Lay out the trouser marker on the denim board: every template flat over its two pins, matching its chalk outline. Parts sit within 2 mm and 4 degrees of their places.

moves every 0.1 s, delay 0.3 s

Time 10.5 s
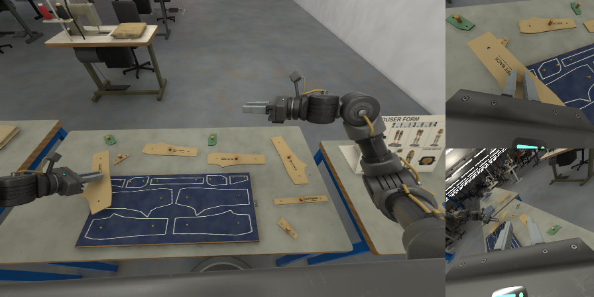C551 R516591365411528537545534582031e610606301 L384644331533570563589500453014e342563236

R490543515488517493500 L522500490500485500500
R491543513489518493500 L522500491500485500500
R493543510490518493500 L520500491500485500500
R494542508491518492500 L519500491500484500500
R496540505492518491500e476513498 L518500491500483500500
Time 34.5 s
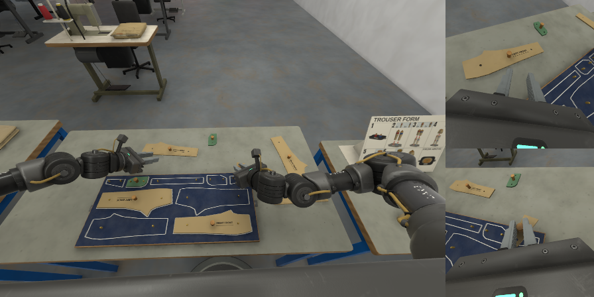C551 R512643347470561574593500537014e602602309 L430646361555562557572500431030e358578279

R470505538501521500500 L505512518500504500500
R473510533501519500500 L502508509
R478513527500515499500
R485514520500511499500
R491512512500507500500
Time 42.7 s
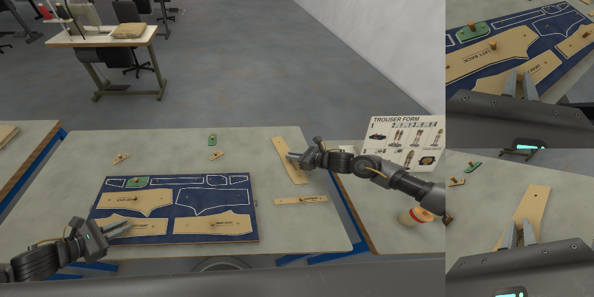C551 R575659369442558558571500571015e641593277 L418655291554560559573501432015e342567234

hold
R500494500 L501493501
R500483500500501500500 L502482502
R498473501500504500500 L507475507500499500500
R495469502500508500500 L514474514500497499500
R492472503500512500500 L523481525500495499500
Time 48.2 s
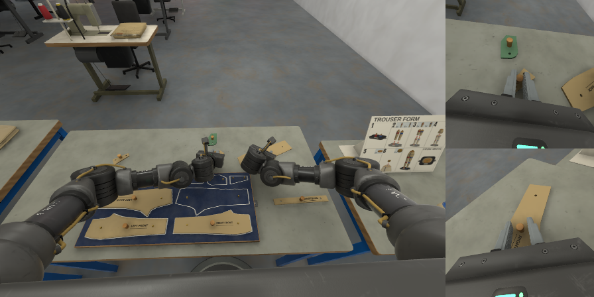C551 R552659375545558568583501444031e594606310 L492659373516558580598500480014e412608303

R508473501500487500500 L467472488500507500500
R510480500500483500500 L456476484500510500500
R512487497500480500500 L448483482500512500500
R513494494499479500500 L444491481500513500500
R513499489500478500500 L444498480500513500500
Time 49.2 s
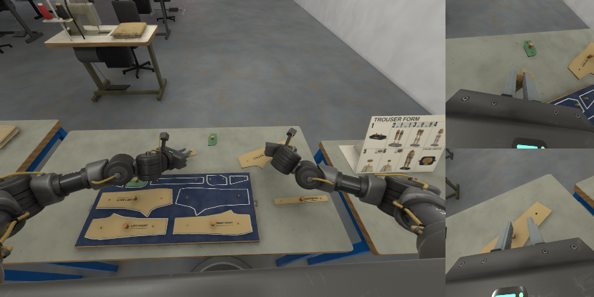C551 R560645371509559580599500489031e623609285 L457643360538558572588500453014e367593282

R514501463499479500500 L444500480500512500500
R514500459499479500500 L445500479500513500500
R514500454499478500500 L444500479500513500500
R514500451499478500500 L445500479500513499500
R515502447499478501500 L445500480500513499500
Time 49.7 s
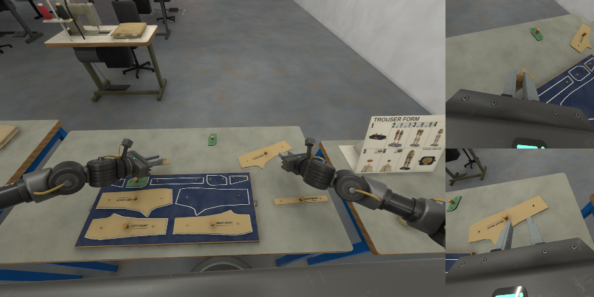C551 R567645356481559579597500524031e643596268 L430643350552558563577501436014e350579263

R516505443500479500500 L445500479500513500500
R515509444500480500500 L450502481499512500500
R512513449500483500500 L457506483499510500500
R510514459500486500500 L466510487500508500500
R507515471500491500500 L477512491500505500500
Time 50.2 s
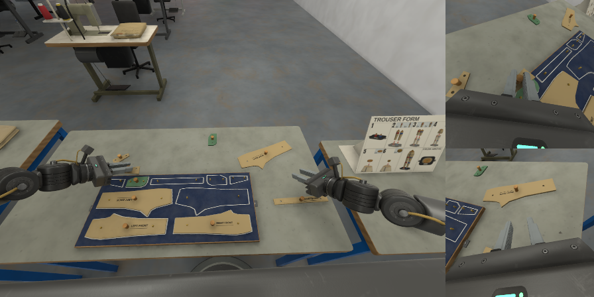C551 R574646331455560566582500557031e656575253 L403643340564557551562500421014e344569251

R504510483500494500500 L487510495500503500500
L495506498
R501501498
L500500500
hold
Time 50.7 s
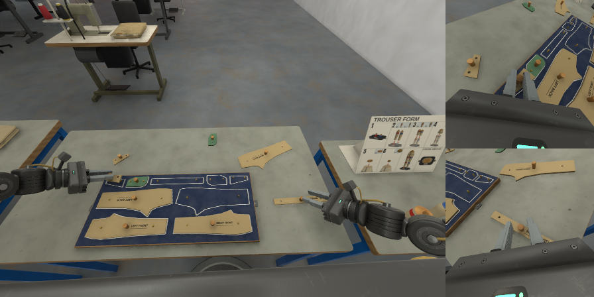C551 R578652315443559557571499571031e658569249 L390648335569557544553500415014e344569250

R499502501 L500501500
R497508503 L501507500
R494514506499501501500 L501513500
R494516507 L501515500
R494514506 L500512501
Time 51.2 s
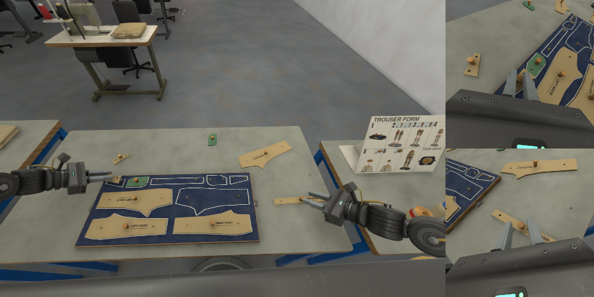C551 R578652315443560557570500571031e657570249 L390648335569558544553500415014e344569251

R496510504 L500510500
R498506502 L500508499
L500505499
L500502500
hold
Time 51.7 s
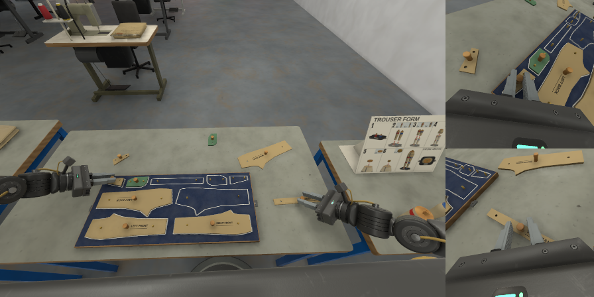C551 R576659317443560557571501570031e655578250 L390654335569558544553500415014e345573252

R500500500500500500469
hold
hold
hold
hold
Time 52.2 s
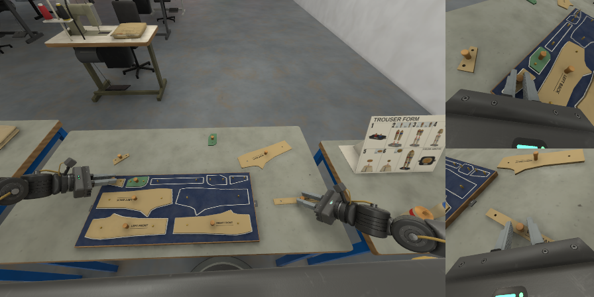C551 R576659318443560557571501570020e655578250 L390655335569557544553500415014e346573252

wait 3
R498489500 L500501500499500500517
R494477501
R485470503
R474471504
R461474506
R450477508 L500497500
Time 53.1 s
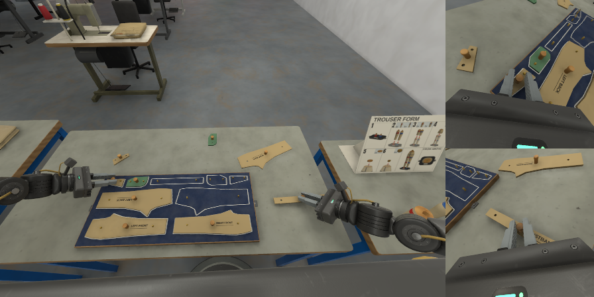C551 R574654318443560557571501570015e656574250 L390655334569558543553499415031e346573253

R445486508 L500488501500499500500
R444494509 L499478504500498500500
R445499509500501500500 L497474509501495500500
R445499508e463549530 L494477516501492500500
R444499508e459545532 L492486525500488500500
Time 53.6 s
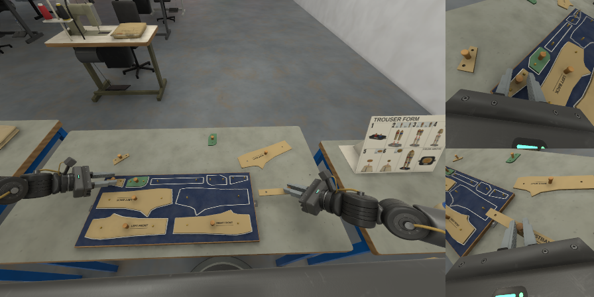C551 R553644321443560557571501570015e649589258 L390652335569558544554499416031e345571251

R444500508e456541532 L490494531500485500500
R444501509e452539530 L489499535500483500500
R444500508500501500500e449536528 L488501534500482500500
R445500508 L488503534501482500500
R445499508 L488506533501483500500
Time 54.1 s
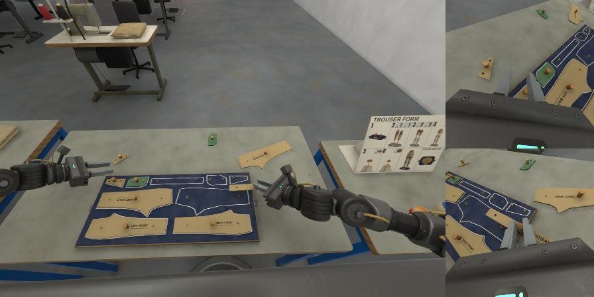C551 R526644325444560557572501570015e629611273 L387645345560558555568500427031e345570252

R445500508 L489511529501485500500
R445499509 L490514524500487500500
R445500508500501500500 L493515516500490500500
R444499508 L496511511501494500500
R445499508 L498507505500497500500
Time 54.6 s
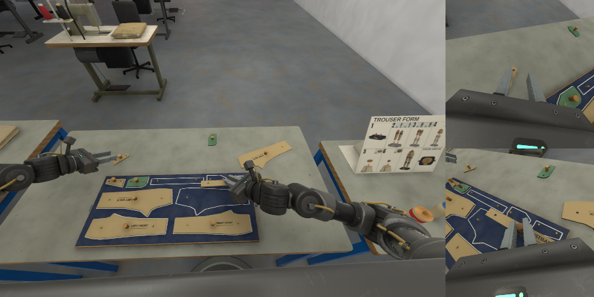C551 R499644329444560558572501569015e602625283 L381648361543557570585500448031e348576258

R446499509
R445500508500501501500
R446500508
R452504507e454495511
R460508506e462496506
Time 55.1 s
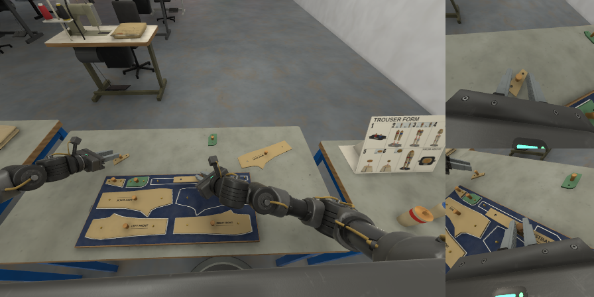C551 R472644333445560558573501568015e575629291 L379652365537557573589500455031e349579260

R472511504e473497503
R483511502e484498502
R492507501e492499500
Re497500500
hold
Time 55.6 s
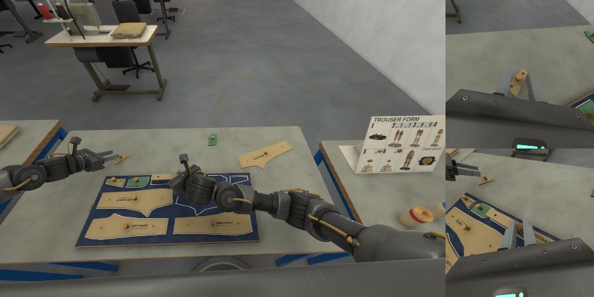C551 R452647336445559559574501568015e558627294 L379652365537557573589500455031e350579260

hold
R500507500 L502507503e503502506
R500514500500501500500 L504514506501500500500
R501516500 L506517508
R501512500 L505514507
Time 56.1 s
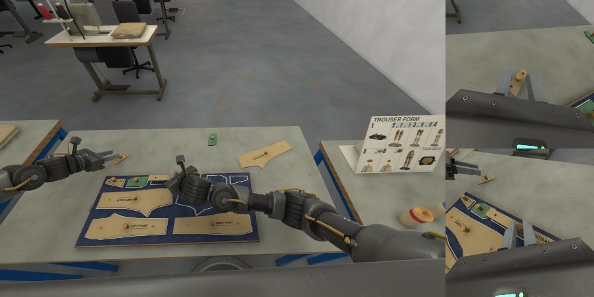C551 R451649336445559559574501568015e558627294 L379653365537557573589500455031e350579260

R500509500 L503509505
R500509499 L501506502
L501503501
L500502501
hold
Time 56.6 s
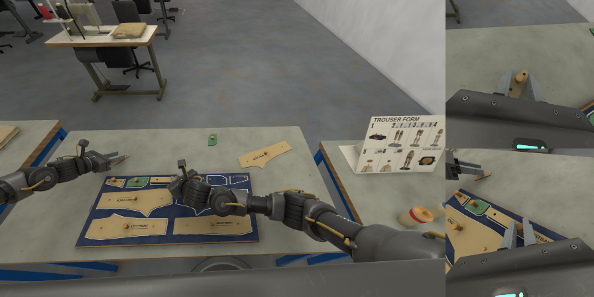C551 R451654337445559560574501567015e558627294 L381659368538556574589500454031e352584264

L499500501500500500469
R500506499
hold
hold
hold
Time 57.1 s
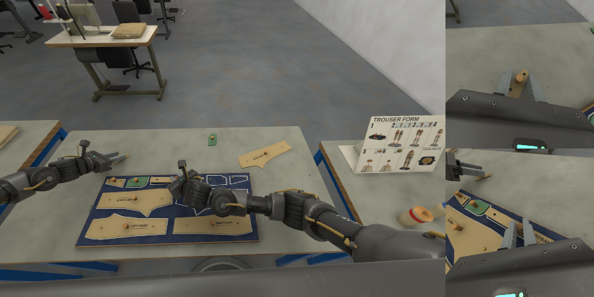C551 R451654337445558560574501567015e558627294 L381659368538556574589500454029e353584264

hold
L500501500
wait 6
R500500499 L499502501
R500494499
R500489500
R500488500 L500502500
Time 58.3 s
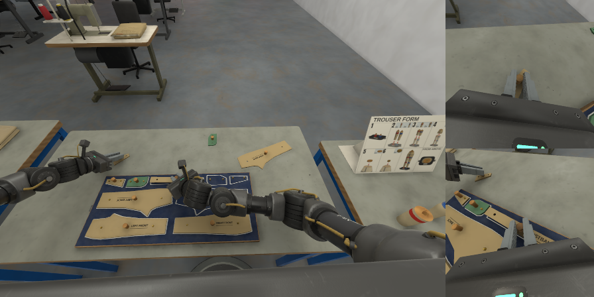C551 R451654336445559560574501567015e558627294 L381659368538556574589500454014e353584264

R499493500500499500500
hold
hold
hold
R501504500500501498500
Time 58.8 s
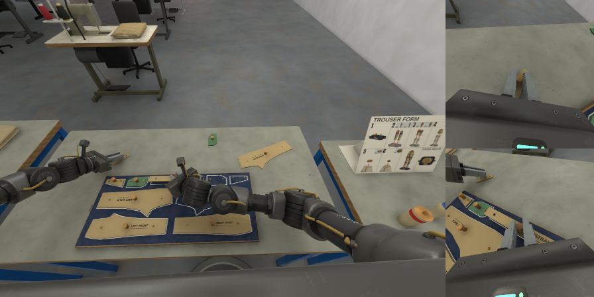C551 R451650336445559559574501568015e558626294 L381659368538556574589500454014e353584264

R501507500501501496500
R500509501501501496500
R500508501
R500508500
R500507500e500504496
R501507500
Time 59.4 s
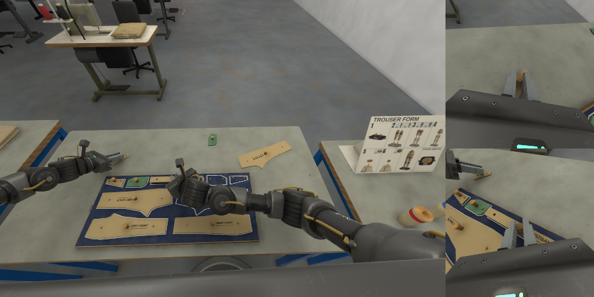C551 R451653336448561560574497567015e556626295 L381659368538556574589500455014e353584264

R500505500
hold
hold
hold
R501501500500500500517 L502490500
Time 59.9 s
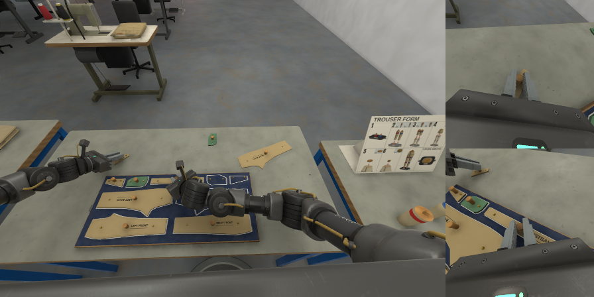C551 R451655336448561560575498567014e556626294 L381659368538556574589500455014e353584264

L505479499
L515469498500501501500
L527469495500503500500
L542473491500505500500
R500498500 L550478490500506500500
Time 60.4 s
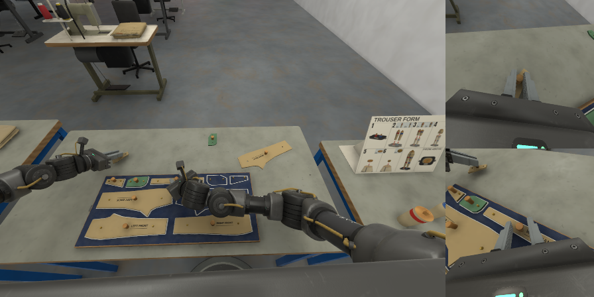C551 R451656336448561560575498567031e557626294 L383652367537557573589500454014e351580262

R501489501 L556487489500507500500
R504478502499499500500 L557494488500507499500
R514473506499496500500 L558500487500507499500
R525476509500493500500 L557500488500506500500e509509514
R539485515500490500500 L558500488500506500500e511510517
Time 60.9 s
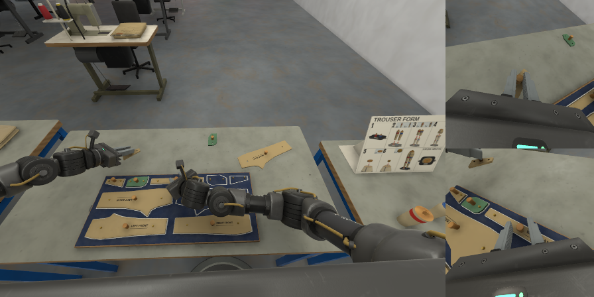C551 R452652336448561560574498567031e557626295 L407643363544557570584500446014e350578263

R549494519500488501500 L558499488500506500500
R555501520500487501500 L557500488500507500500
R555501519500486500500e546492505 L557500488500507500500
R555501519499485500500e548484512 L556500488500507500500
R555500520499485500500 L557500488500506499500
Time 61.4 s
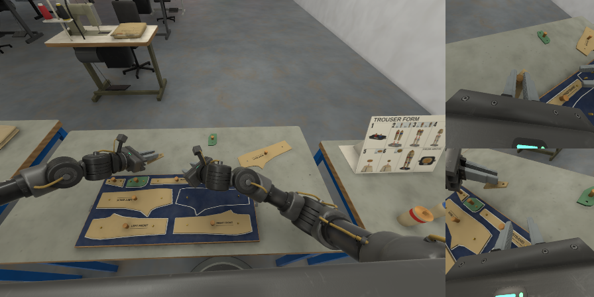C551 R470645344439560551563498578031e572630289 L434644357551557565578500438014e356584271

R555501520499486500500 L556500488500506500500
R555501519500486500500 L558500487500506500500
R555500520500486501500 L557500487500506500500
R554499519500486501500 L556500488500506500500
R555499520500486501500 L556500488500507500500e532513526
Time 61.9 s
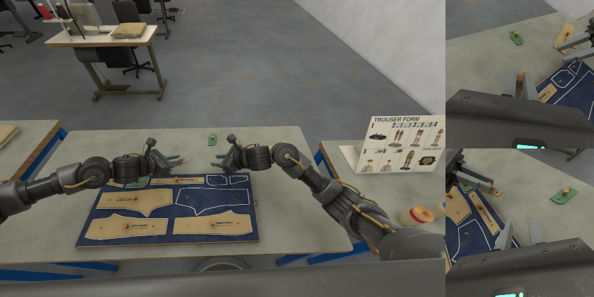C551 R497645353428561535542499591031e595621294 L462644351558556559571501430014e366592281

R555500519499486500500 L557499488500507500500
R555500519499486500500 L556500488500506500500
R555500519500486500500 L557500487500506500500
R555503519500485501500e511461523 L557500487500506500500
R552506518499486501500e505454529 L555500487500506500500
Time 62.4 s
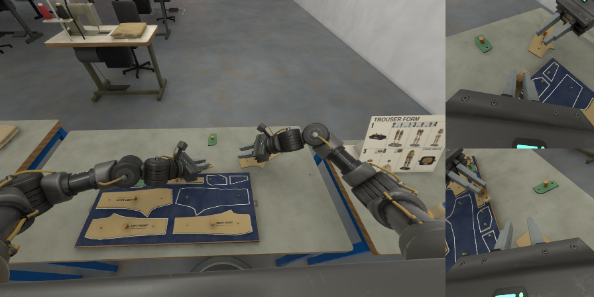C551 R523645362422560517520500598031e610607300 L489644346564556553563501423014e382600293

R548510517499488501500e497454532 L548504489500506500500
R541514514500490500500e487460531 L540507490500505499500
R529514510500493500500e481472525 L527510494500503500500
R519511507e483482519 L519510495500502500500
R510507504500498499500e488491510 L509507497
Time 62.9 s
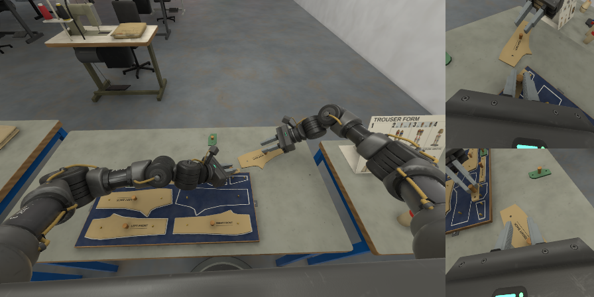C551 R547649371419558499499500600031e611588312 L513645340569556546556501417014e400606300

hold
hold
hold
hold
hold
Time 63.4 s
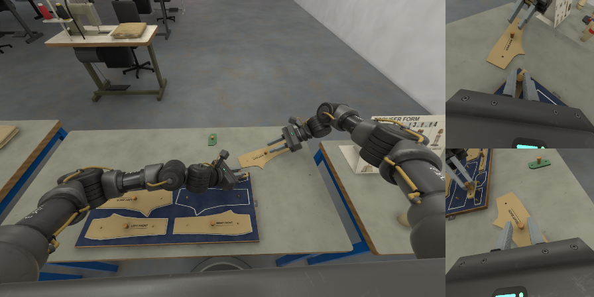C551 R552652373419559496495500600031e606582318 L519648339569556545554501416014e405608301

hold
L499499500
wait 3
R496507499 L500507500
R492514498e496506499 L500513500
R490518498e495507500 L500515500
R492514499e496505500 L499512500500500499500
R495510500e496504500 L499510499
